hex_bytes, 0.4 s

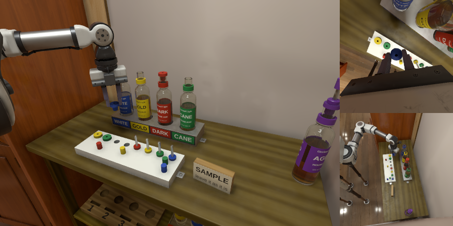R -207 291 621, 0 100 0, 95 0 32, 30. Base. Camera 457, -2 48 88, 100 4 0

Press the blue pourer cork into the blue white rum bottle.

A728E8470800800800FEF800800800
